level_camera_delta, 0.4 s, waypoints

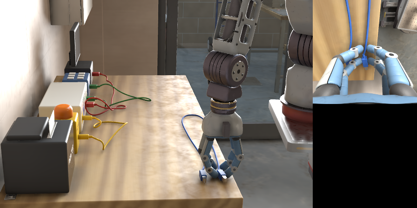R 161 521 1043, 1 100 0, 100 -1 8, 6, tips 18 -10 146, 18 12 147, -18 13 147, -18 -14 147. Base. Camera 536, 0 32 95, 100 -1 0

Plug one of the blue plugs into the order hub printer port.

R500501500500500500494t500508500i500492500m500500500r500499500 B500500500
